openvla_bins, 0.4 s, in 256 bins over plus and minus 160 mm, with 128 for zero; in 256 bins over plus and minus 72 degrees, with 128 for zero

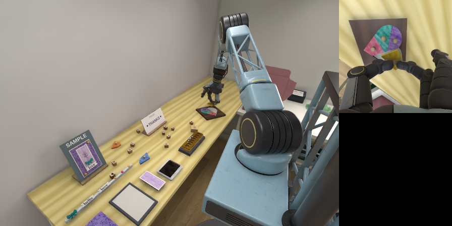R 323 -83 1472, -7 79 61, -32 -60 74, 5, tips 0 -17 158, 30 100 174, 0 12 160, -30 101 174. Camera 765, 3 -85 -52

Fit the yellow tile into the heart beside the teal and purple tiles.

133 148 144 128 127 127 0 128 128 128 128 128 128 128 128 128 128 128 128
